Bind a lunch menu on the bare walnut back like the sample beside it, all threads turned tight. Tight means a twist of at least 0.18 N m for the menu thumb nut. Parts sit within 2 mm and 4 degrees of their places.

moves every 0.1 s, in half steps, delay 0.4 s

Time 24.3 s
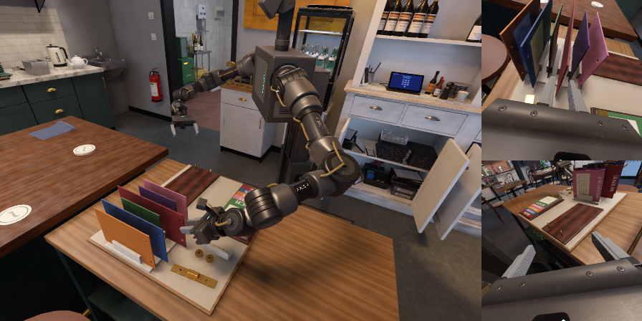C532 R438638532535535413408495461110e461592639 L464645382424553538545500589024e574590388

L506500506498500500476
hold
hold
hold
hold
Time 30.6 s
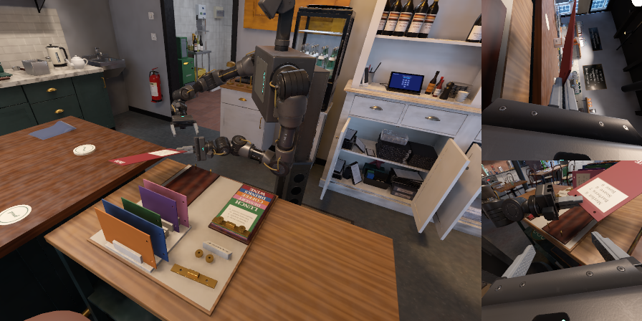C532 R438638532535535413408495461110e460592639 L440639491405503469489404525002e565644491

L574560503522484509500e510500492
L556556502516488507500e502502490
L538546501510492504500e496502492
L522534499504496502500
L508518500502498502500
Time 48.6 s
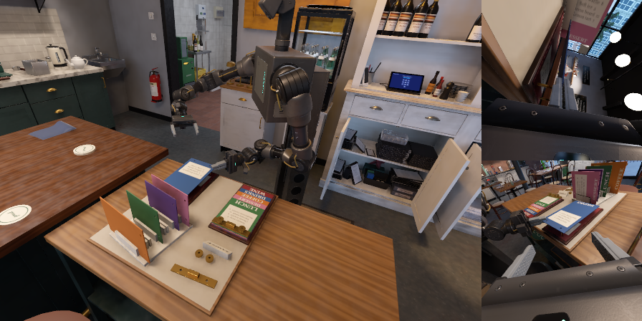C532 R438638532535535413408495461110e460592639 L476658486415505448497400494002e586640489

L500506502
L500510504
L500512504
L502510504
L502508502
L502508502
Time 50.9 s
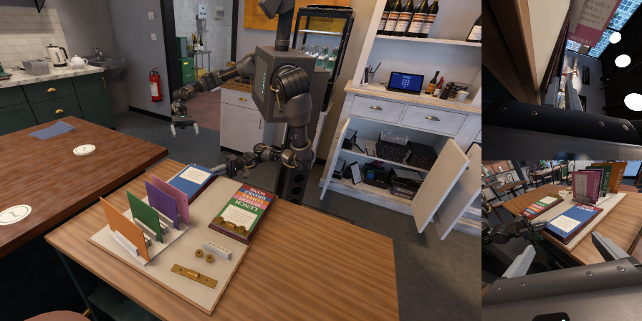C532 R438638532535535413408495461110e460592639 L477664487415505448498400494013e585640490

L527502519
L523500515
L518488507498500498500
L516472497496502498500
L516454487494504498500
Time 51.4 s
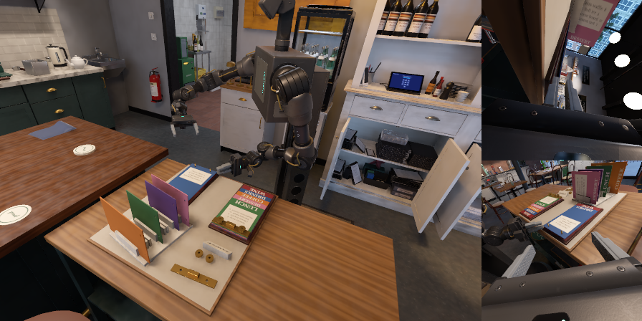C532 R438638532535535413408495461110e460592639 L484664491415505448498400494013e590637493

L517440475490508498511
L514430453482514499500
L511426434476518497500
L505432418472522495500e510496349
L500442410468524495500e500486336
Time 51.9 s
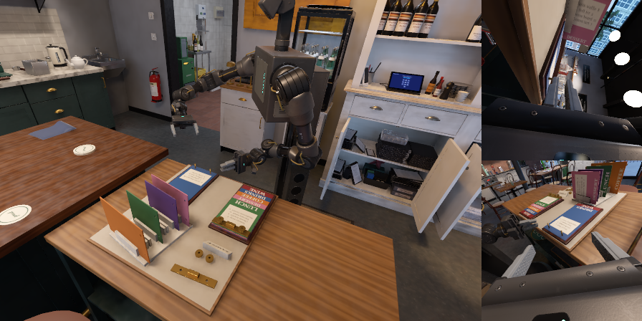C532 R438638532535535413408495461110e460592639 L488657490414505449496400497013e596636487

L492452406466524497500e489476328
L488460406468524497500e481462331
L486466408468524495500e473446327
L486468408466524495500
L486472410466524495500
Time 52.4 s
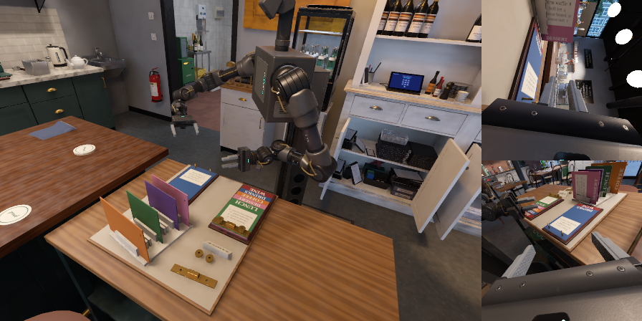C532 R438637532535535413408495461110e461592639 L488639468406498467494403523024e601632452

L487476412468524493500
L485476415468524493500
L485476415468524493500
L485480415468524493500
L485482417468524491500
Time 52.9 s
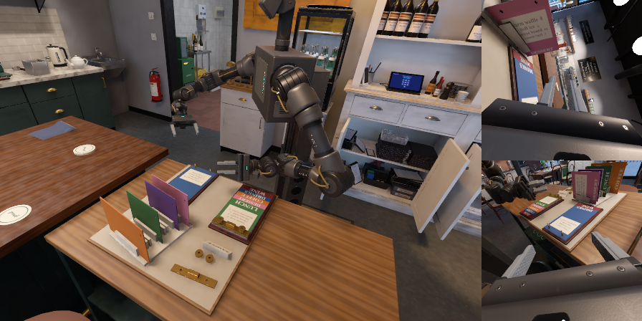C532 R438638532535535413408495461110e461592639 L485632447401495486497412548024e595614413

L485482419468524491500
L485484419468524493500
L483488419468524493500
L481490419468524493500
L481492421468524491500
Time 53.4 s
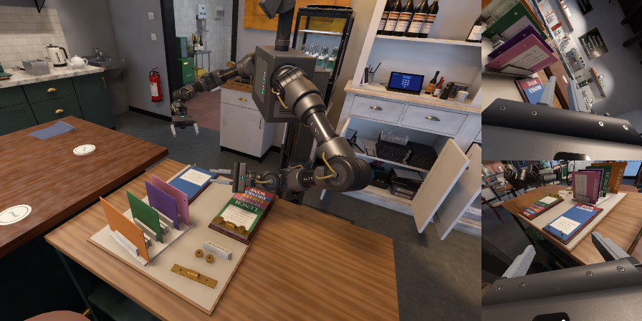C532 R438638532535535413408495461110e461592639 L480627425400501509505429570024e581581386

L481494421468524491500
L481496421468524491500
L479500423468524493500
L479502425468524493500
L481504431470522493500
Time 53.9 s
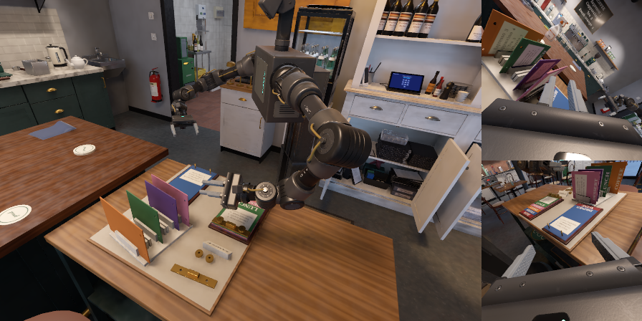C532 R438638532535535413408495461110e461592639 L475624404405513528518450585024e564555378

L484504439474518493500
L486504451478516495500
L488502460482514495500
L493502466484512495500
L495502470484510495500
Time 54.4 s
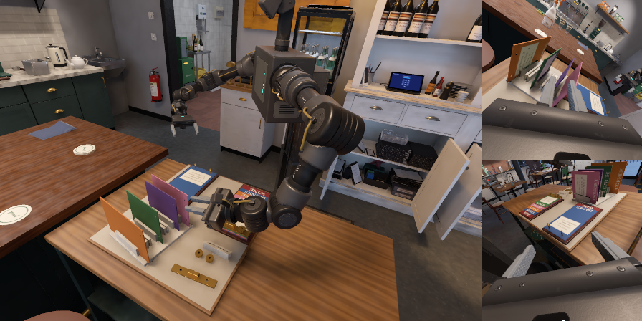C532 R438638532535535413408495461110e461592639 L468625384414528542535472590024e560551378

L497504472484510497500
L497506474486510497500
L495508478486510495500
L491510482488510494500
L489512486488510494500
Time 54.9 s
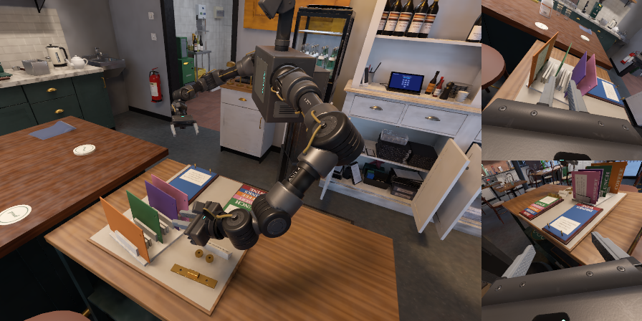C532 R438638532535535413408495461110e461592639 L462628372420538547544484588024e564561379

L490518490488510494500
L486518491488508496500
L480520491488508496500
L472524491488510496500
L466520495488508496500
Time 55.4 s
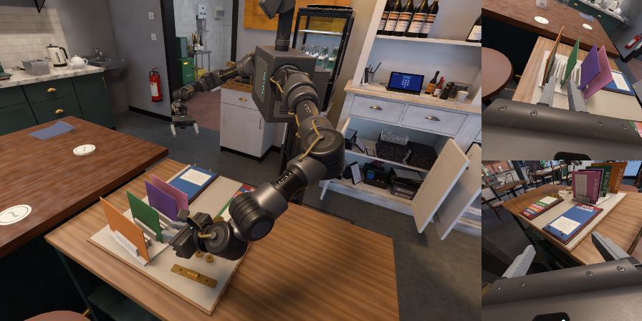C532 R438638532535535413408495461110e461592639 L457631365426545550552491585024e554569379

L466518505490506498500
L480514513
L497506516
hold
L511500516500498500500
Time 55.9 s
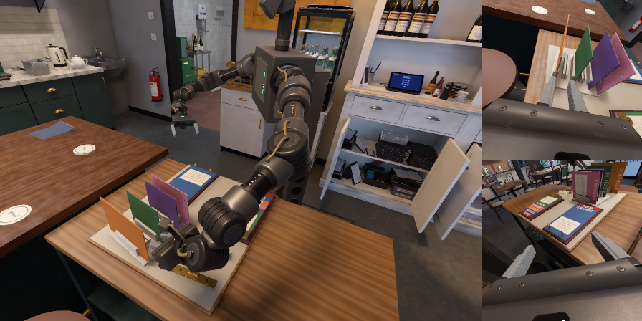C532 R438638532535535413408495461110e461592639 L449637360431552551558498581024e534571382

L509502514
hold
L503506516
L495514524
L485524533
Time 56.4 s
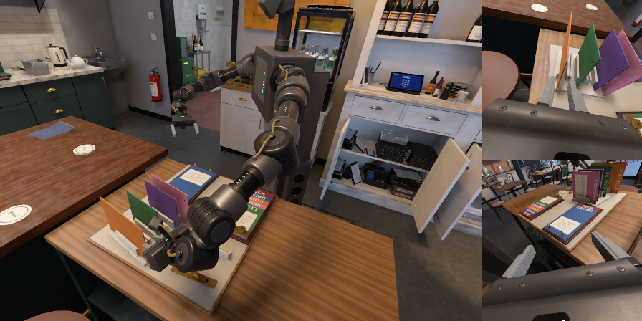C532 R438637532535535413408495461110e461592639 L447638360432553551559500581024e532571383

L474532541500498500500
L470534545
L472534543
L481526535500496500500
L493516524
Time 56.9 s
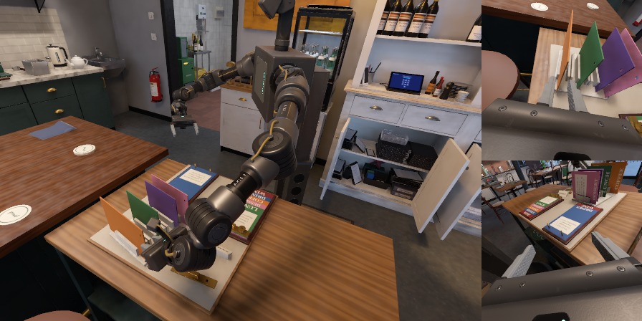C532 R438638532535535413408495461110e461592639 L444641362432553551559500581024e529574384

hold
L511500514
L511498514502500500476
hold
L507500516
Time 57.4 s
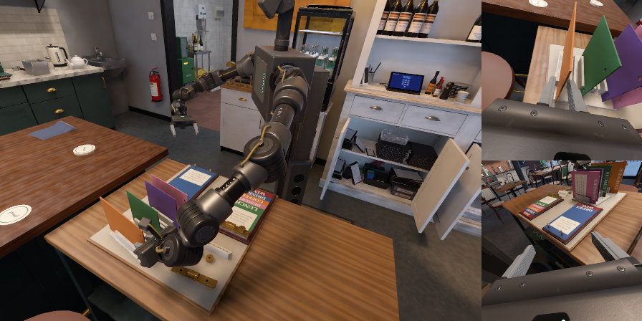C532 R438638532535535413408495461110e461592639 L437647367431553549558500581024e526578387

L507500516
hold
hold
hold
hold
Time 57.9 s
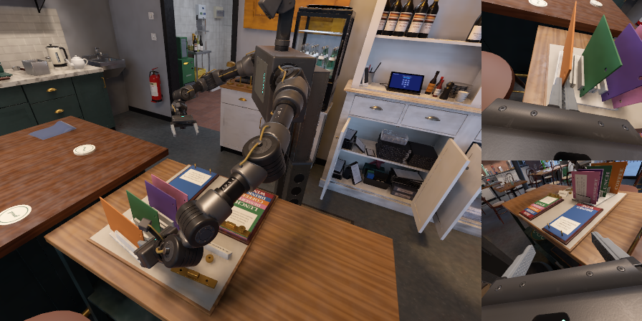C532 R438638532535535413408495461110e461592639 L437647368431553550558500581002e525578387

hold
L511500516
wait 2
L511496516
L511480516
L511460516
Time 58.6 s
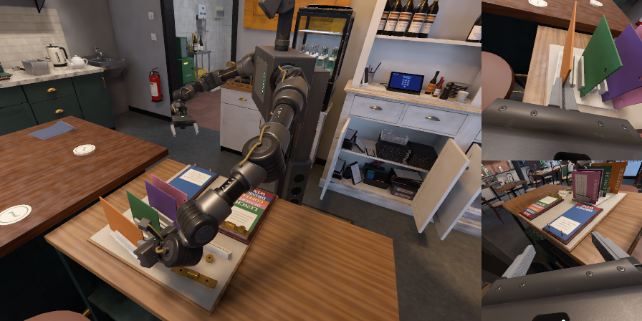C532 R438638532535535413408495461110e461592639 L437647368431553550558500581002e525578387

L511438514
L509426514
L508418512
L508416512
L506428512500500502500
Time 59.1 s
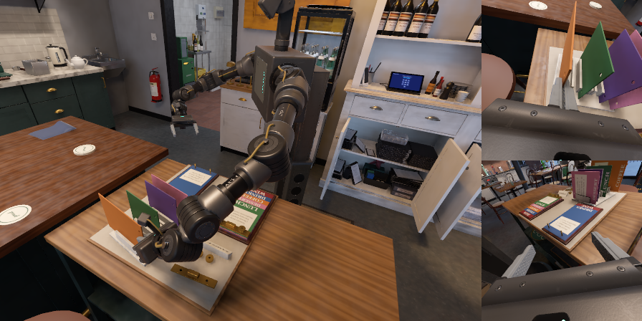C532 R438638532535535413408496461110e461592639 L437640368431553549558500581002e530574384

L506444512
L506470510
L506490510
hold
hold
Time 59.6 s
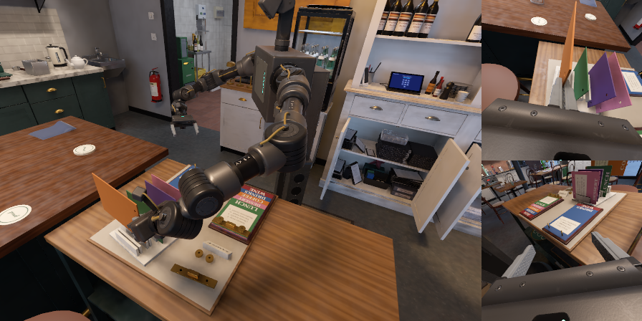C532 R438638532535535413408495461110e461592639 L437620368431553549558501581002e537564380

hold
hold
L509480516502498500500
L507458520504496502500
L507436530510492504500
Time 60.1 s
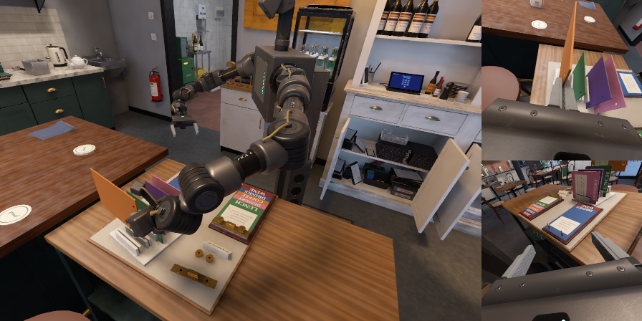C532 R438638532535535413408495461110e461592639 L437620368431553549558500581002e537563380

L506426544514488507500
L508424558520482509500
L509432572526478511500
L511450582528478511500
L511468588531478513500
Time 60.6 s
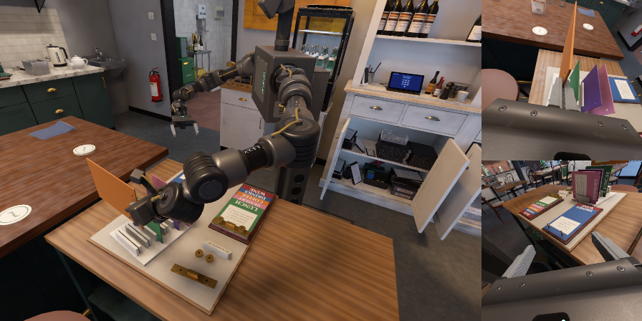C532 R438638532535535413408496461110e461592639 L437608372427549548554497584002e545560379

L512484590533476513500
L514498590532478511500
L516506591532478511500
L518514593532478511500
L520520591532478511500
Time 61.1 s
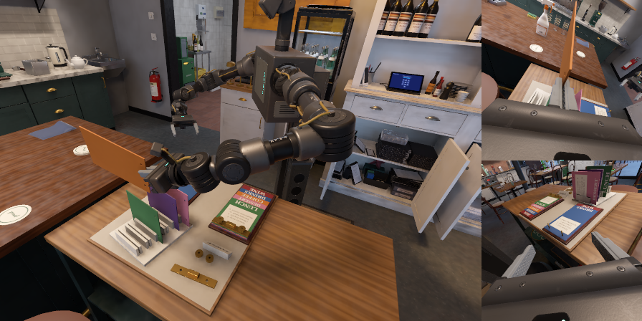C532 R438638532535535413408495461110e461592639 L439597394414529541535477591002e561553378

L518524591530478511500
L518528591530478509500
L518530591532478509500
L520534589532478509500
L520536591530478511500
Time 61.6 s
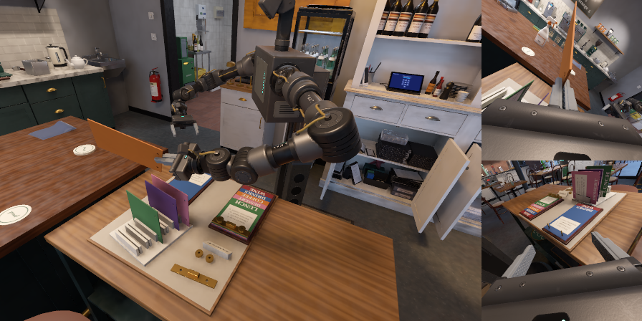C532 R438638532535535413408495461110e461592639 L442601413406513530522456587002e561557378

L522536589530478511500
L524536589532478509500e476650561
L524536589532478509500
L526536589530478509500
L526538591530478507500
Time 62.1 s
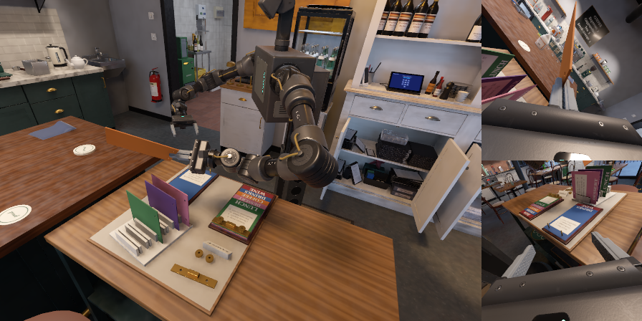C532 R438638532535535413408495461110e461592639 L446609435401501513509435575002e554585384

L528540591532478507500e505632630
L527538587532478507500e528620647
L529538585532478505500e544604660
L531540583532478505500e549582666
L533542583532478505500e540558663
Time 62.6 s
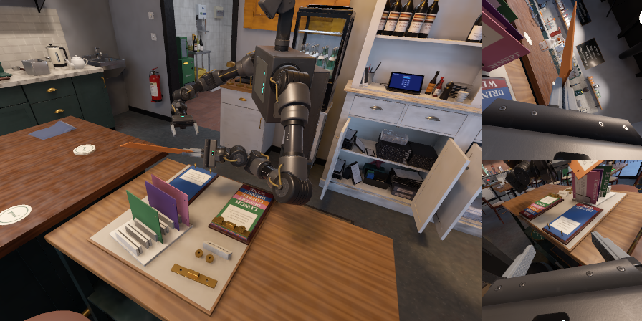C532 R438638532535535413408495461110e461592639 L452618456400494492500416555002e554624411

L531546581532476505500e540538659
L531548579532476503500e534522653
L529556575530478503500e534508649
L529564569530478503500e523498631
L524576559530478503500e510492612
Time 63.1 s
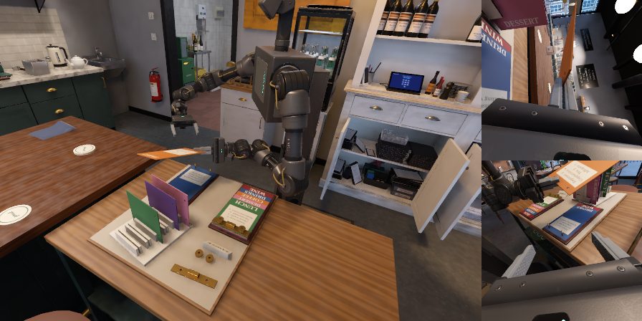C532 R438637532535535413408495461110e460592639 L460630477405497468495404526002e569644455

L520582551528480503500e500488596
L511582534522486503500e486494563
L505572518514490503500e469502521
L500556504508494502500e464508497
L500538498
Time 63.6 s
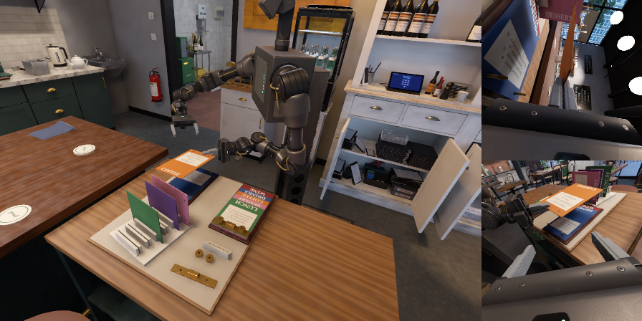C532 R438638532535535413408495461110e460592639 L466648492413505451495400499002e577643488

L500520498502500500500
L502508502
hold
hold
hold
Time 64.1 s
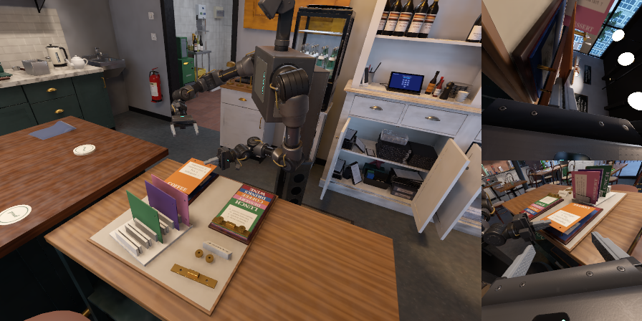C532 R438638532535535413408495461110e460592639 L466658493415507448496400493002e573643492

hold
hold
L500502502
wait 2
L502500502
hold
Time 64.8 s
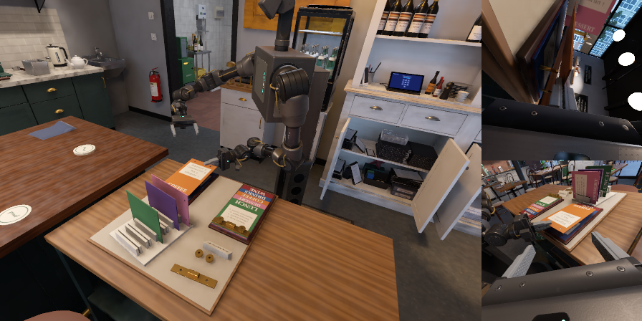C532 R438638532535535413408495461110e460592639 L466658493415507449496400493002e573643492

hold
L502504502
L502508502498498502500
L502510502
L502510502
L502510502
L502510502498500500500
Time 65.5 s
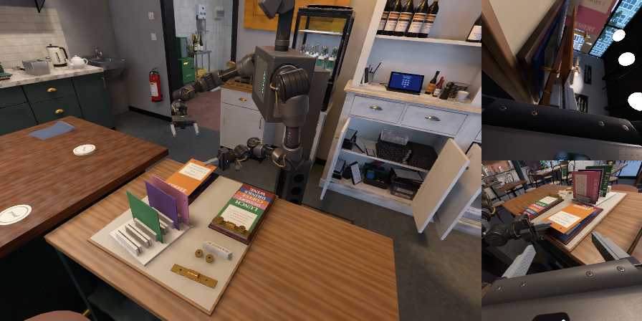C532 R438638532535535413408495461110e460592639 L466659493415506448496400493002e573643492

L502510502
L502510502
L502510504
L502508504
L500508502500500500511e479506487
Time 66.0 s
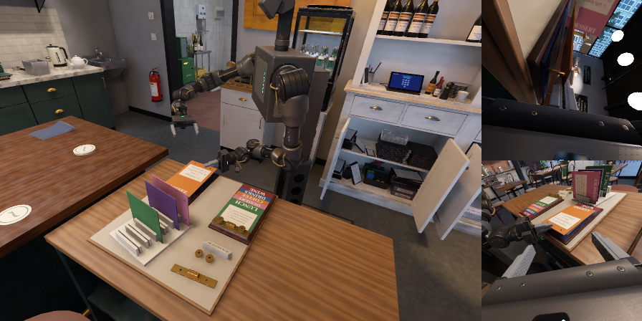C532 R438638532535535413408495461110e460592639 L466661493415506448497400494002e572643493

hold
L502504502
hold
hold
hold
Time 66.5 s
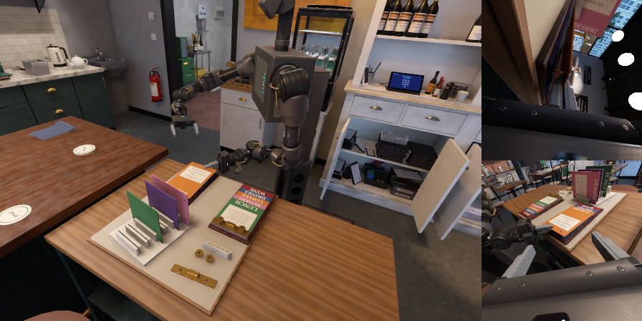C532 R438638532535535413408495461110e460592639 L466663493415506448497400494002e571643492

hold
L508502506
L516502511
L525500517e498502494
L527500519e498502494
L529500519e500500496
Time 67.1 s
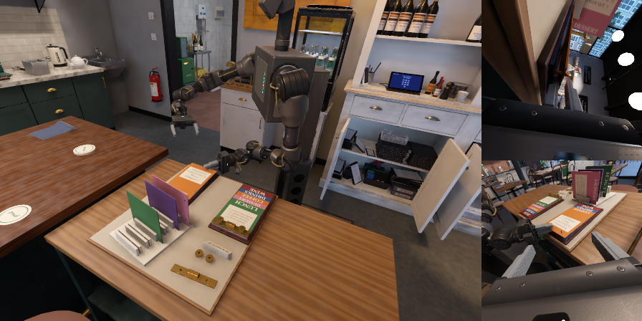C532 R438638532535535413408495461110e460592639 L466663493415506448497400494013e571643492

L529502519e500500496
L527500517e496502494
L523500515e496504492
L519488513498500500500e506500496
L516472509496502500500e520496497
